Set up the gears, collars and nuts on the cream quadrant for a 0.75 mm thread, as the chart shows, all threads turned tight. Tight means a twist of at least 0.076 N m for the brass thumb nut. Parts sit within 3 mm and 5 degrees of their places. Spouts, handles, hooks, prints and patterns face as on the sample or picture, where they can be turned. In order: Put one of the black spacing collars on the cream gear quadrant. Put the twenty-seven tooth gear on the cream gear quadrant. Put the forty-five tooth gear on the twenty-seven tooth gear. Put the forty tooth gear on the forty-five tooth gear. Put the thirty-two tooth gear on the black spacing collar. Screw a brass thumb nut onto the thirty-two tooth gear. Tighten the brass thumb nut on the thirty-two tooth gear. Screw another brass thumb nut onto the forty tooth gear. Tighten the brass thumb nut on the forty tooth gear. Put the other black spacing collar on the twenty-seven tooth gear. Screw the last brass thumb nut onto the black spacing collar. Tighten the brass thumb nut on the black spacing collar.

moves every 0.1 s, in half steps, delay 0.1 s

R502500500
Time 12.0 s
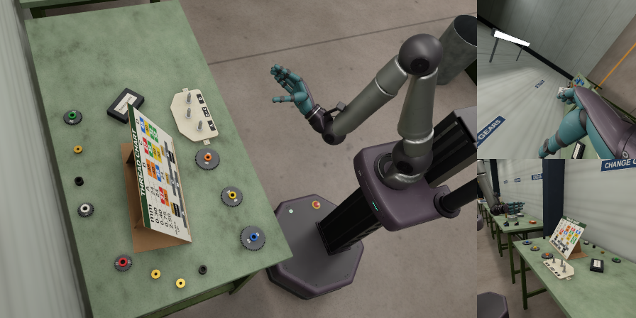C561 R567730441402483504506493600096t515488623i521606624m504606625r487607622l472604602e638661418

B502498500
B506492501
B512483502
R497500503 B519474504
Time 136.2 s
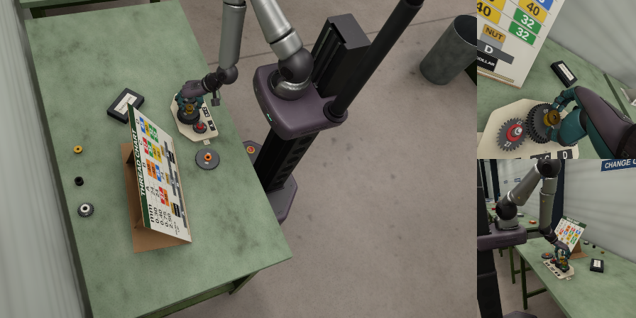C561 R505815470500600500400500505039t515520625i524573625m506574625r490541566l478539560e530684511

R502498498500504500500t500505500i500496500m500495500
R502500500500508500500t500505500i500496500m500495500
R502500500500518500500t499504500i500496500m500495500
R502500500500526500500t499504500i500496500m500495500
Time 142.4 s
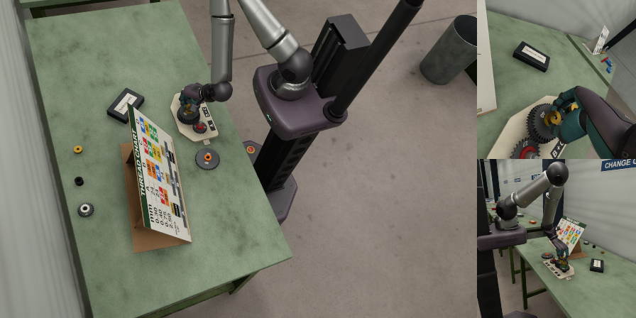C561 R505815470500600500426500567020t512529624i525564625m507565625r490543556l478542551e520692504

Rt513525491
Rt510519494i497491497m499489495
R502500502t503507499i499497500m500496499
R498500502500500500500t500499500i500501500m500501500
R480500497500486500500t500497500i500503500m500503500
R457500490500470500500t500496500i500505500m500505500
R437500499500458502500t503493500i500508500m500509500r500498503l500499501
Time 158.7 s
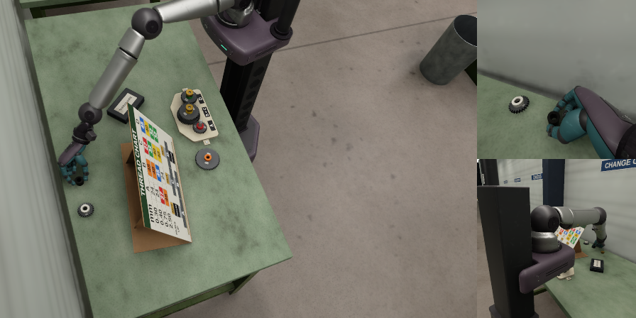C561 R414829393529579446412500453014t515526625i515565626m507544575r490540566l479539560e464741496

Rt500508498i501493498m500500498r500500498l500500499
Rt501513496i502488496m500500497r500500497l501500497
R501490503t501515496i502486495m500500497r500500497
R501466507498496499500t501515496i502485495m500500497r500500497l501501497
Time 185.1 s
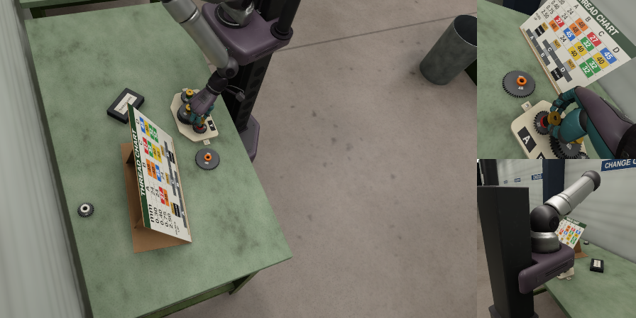C561 R516814456500600500430500429024t513525625i525563625m506565626r491540559l478540553e477698494

Rt501491500i500512500m500511500r500500502l500500502
Rt501479500i499523500m500521500
R501484503t501478500i499524500m500522500r500500502
R501462503t501486500i499516500r500500502l500500502
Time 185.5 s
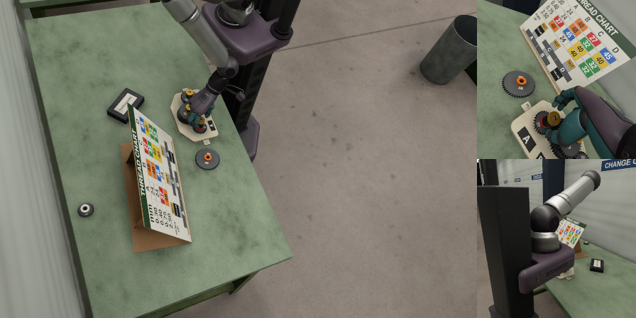C561 R516814456500600500430500429064t514507625i524586626m507586626r491540561l478540555e477697494

R505440509i500506500
R513426519r500500502e519430544
R529420538r499500502l500500502e525428545
R546420559e533428542
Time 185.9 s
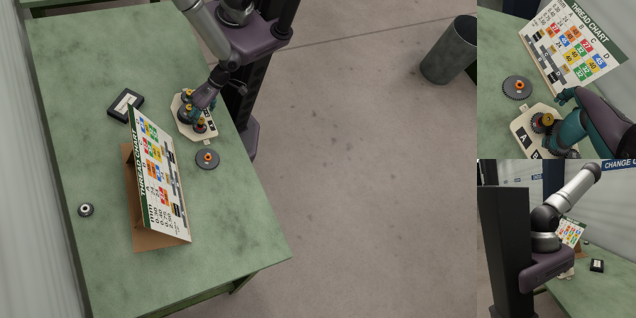C561 R518803458500600500430500429075t515502625i524592626m506592625r490540563l478540557e480687501

R559424576r500500502l501499503e543430535
R564428585r500500502e548432534
R560436581r500500502e548440534
R550448567
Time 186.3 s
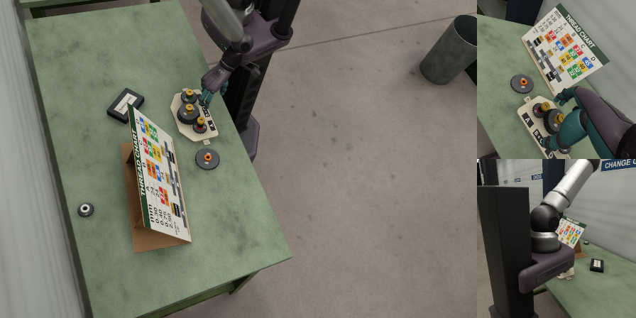C561 R528791470500600499430500429075t515502625i524592626m506592625r490540566l479539560e487675506

R535464547
hold
R508492512
hold
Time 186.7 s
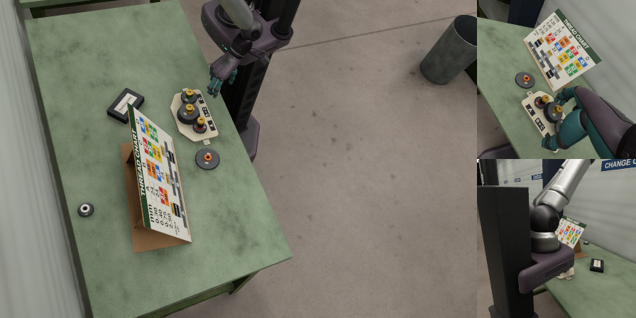C561 R533787476500600500430500429075t515502625i524592626m506592625r490540566l479539560e491671509

hold
hold
hold
hold
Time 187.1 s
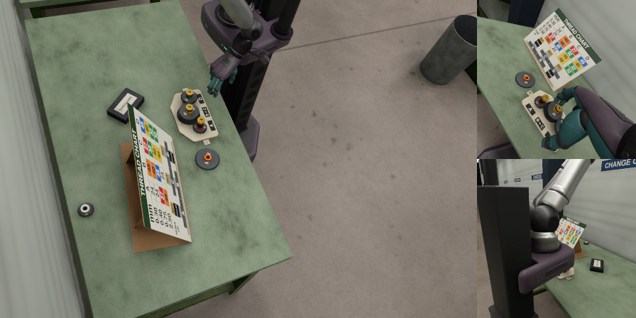C561 R533787476500600500430500429075t515502625i524592626m506592625r490540566l479539560e491671509

hold
hold
hold
hold
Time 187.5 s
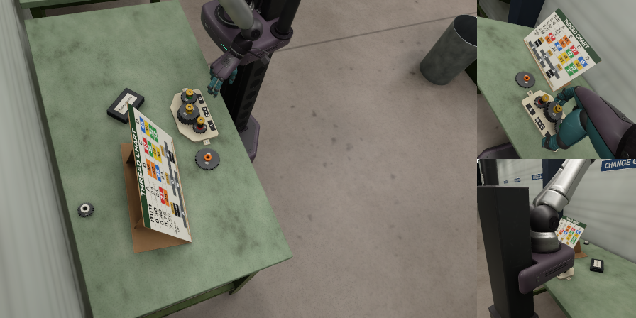C561 R533787476500600500430500429075t515502625i524592626m506592625r490540566l479539560e491671509

done
